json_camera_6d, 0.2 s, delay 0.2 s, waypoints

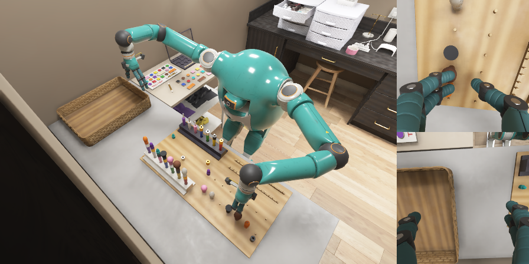R -332 -270 1140, 2 64 77, 74 51 -44, 126, tips 0 -75 146, 12 74 147, -12 74 147. L 174 290 865, 3 65 76, 61 -61 50, 24, tips 0 21 145, 12 -20 146, -12 -20 147. Base. Camera 955, -2 -64 -76
{"right": {"position": [-0.332, -0.270, 1.140], "rotation": [0.673, -0.576, 0.464, 0.739, 0.506, -0.445], "gripper": 0.126, "thumb": [0.000, -0.075, 0.146], "index": [0.012, 0.074, 0.147], "middle": [-0.012, 0.074, 0.147]}, "left": {"position": [0.174, 0.290, 0.865], "rotation": [-0.790, -0.453, 0.414, 0.613, -0.612, 0.500], "gripper": 0.024, "thumb": [0.000, 0.021, 0.145], "index": [0.012, -0.020, 0.146], "middle": [-0.012, -0.020, 0.147]}, "base": [0.000, 0.000, 0.000]}

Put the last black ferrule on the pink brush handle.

{"right": {"position": [-0.332, -0.270, 1.140], "rotation": [0.672, -0.575, 0.466, 0.740, 0.504, -0.446], "gripper": 0.126, "thumb": [0.000, -0.075, 0.146], "index": [0.012, 0.074, 0.147], "middle": [-0.012, 0.074, 0.147]}, "left": {"position": [0.210, 0.375, 0.826], "rotation": [-0.766, -0.462, 0.448, 0.643, -0.582, 0.499], "gripper": 0.024, "thumb": [0.000, 0.021, 0.145], "index": [0.012, -0.020, 0.146], "middle": [-0.012, -0.021, 0.147]}, "base": [0.000, 0.000, 0.000]}
